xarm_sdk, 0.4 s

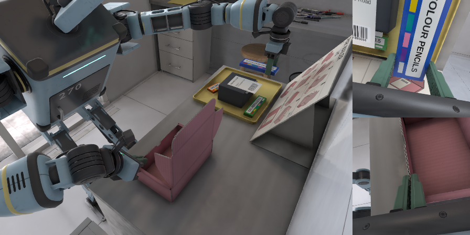R 495 -95 818, 0 71 -70, 100 0 -1, 2. L 647 513 875, 0 -2 -100, 1 100 -2, 51. Base. Camera 851 -364 1372, -47 58 -67, 80 60 -4
right.set_servo_cartesian([494.9, -95.4, 817.6, -179.1, -45.5, 89.1])
right.set_gripper_position(19)
left.set_servo_cartesian([646.6, 513.5, 875.3, -179.1, 0.2, 179.5])
left.set_gripper_position(397)
base.move(0.0, 0.0, 0.0)

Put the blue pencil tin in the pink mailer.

right.set_servo_cartesian([494.9, -95.5, 817.6, -179.0, -45.4, 89.1])
right.set_gripper_position(0)
left.set_servo_cartesian([646.4, 513.5, 883.9, -179.2, 0.1, 179.5])
left.set_gripper_position(351)
